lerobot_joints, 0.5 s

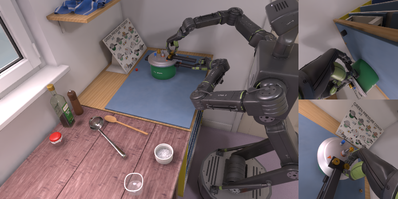R joints 109 53 -106 94 72 -65 56, 585 -293 185, -1 1 -100, 99 -16 -1, 16, tips 15 31 124, 24 63 125, 6 63 125, -10 41 57, -21 40 52. L joints 62 -13 -90 95 1 -74 -19, 419 -254 114, 95 2 -30, 7 96 27, 23, tips 15 -27 124, 24 -63 125, 6 -67 125, -10 -43 56, -22 -42 51. Torso joints 446. Base. Camera 230 899 877, 32 -67 -67, -93 -37 -7
{"right_j1.pos": 108.7, "right_j2.pos": 52.7, "right_j3.pos": -105.7, "right_j4.pos": 93.7, "right_j5.pos": 71.7, "right_j6.pos": -65.4, "right_j7.pos": 55.5, "right_grip.pos": 17, "right_thumb_x.pos": 15.0, "right_thumb_y.pos": 31.5, "right_thumb_z.pos": 123.7, "right_index_x.pos": 24.1, "right_index_y.pos": 63.0, "right_index_z.pos": 125.2, "right_middle_x.pos": 5.6, "right_middle_y.pos": 62.8, "right_middle_z.pos": 125.2, "right_ring_x.pos": -9.9, "right_ring_y.pos": 41.4, "right_ring_z.pos": 57.0, "right_little_x.pos": -21.4, "right_little_y.pos": 40.5, "right_little_z.pos": 51.5, "left_j1.pos": 62.2, "left_j2.pos": -13.4, "left_j3.pos": -90.5, "left_j4.pos": 95.3, "left_j5.pos": 0.5, "left_j6.pos": -74.1, "left_j7.pos": -18.6, "left_grip.pos": 24, "left_thumb_x.pos": 15.1, "left_thumb_y.pos": -27.2, "left_thumb_z.pos": 124.2, "left_index_x.pos": 23.7, "left_index_y.pos": -63.5, "left_index_z.pos": 125.4, "left_middle_x.pos": 6.2, "left_middle_y.pos": -66.6, "left_middle_z.pos": 125.4, "left_ring_x.pos": -9.8, "left_ring_y.pos": -42.9, "left_ring_z.pos": 55.5, "left_little_x.pos": -22.0, "left_little_y.pos": -41.6, "left_little_z.pos": 50.6, "t1.pos": 446.2, "forward.pos": 0.0, "left.pos": 0.0, "turn_left.pos": 0.0}

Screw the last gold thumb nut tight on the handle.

{"right_j1.pos": 107.6, "right_j2.pos": 33.1, "right_j3.pos": -108.2, "right_j4.pos": 77.4, "right_j5.pos": 72.5, "right_j6.pos": -100.3, "right_j7.pos": 112.7, "right_grip.pos": 1, "right_thumb_x.pos": 17.7, "right_thumb_y.pos": 44.7, "right_thumb_z.pos": 120.4, "right_index_x.pos": 22.0, "right_index_y.pos": 53.3, "right_index_z.pos": 122.4, "right_middle_x.pos": 5.7, "right_middle_y.pos": 56.5, "right_middle_z.pos": 123.1, "right_ring_x.pos": -9.9, "right_ring_y.pos": 42.4, "right_ring_z.pos": 56.0, "right_little_x.pos": -21.1, "right_little_y.pos": 41.0, "right_little_z.pos": 51.1, "left_j1.pos": 62.2, "left_j2.pos": -13.5, "left_j3.pos": -90.3, "left_j4.pos": 95.2, "left_j5.pos": 0.5, "left_j6.pos": -74.1, "left_j7.pos": -18.6, "left_grip.pos": 8, "left_thumb_x.pos": 13.0, "left_thumb_y.pos": -35.2, "left_thumb_z.pos": 122.2, "left_index_x.pos": 23.3, "left_index_y.pos": -62.4, "left_index_z.pos": 124.3, "left_middle_x.pos": 6.2, "left_middle_y.pos": -58.6, "left_middle_z.pos": 122.4, "left_ring_x.pos": -9.9, "left_ring_y.pos": -43.1, "left_ring_z.pos": 55.3, "left_little_x.pos": -21.7, "left_little_y.pos": -41.6, "left_little_z.pos": 50.5, "t1.pos": 445.9, "forward.pos": 0.0, "left.pos": 0.0, "turn_left.pos": 0.0}
